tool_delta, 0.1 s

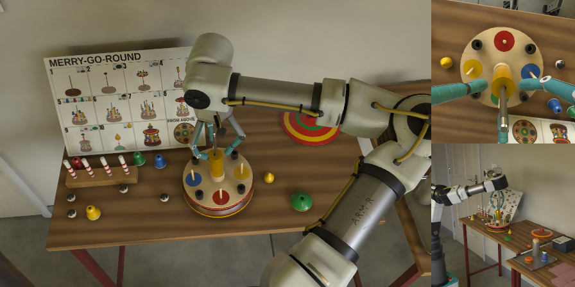R -36 790 550, -2 100 1, -95 -2 31, 47, tips 0 -30 200, 26 15 199, -26 15 199. Base. Camera 979, -4 81 58, 100 4 0

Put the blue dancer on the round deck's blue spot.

R479525491501500503499t500500500i500500500m500500500 B500500500
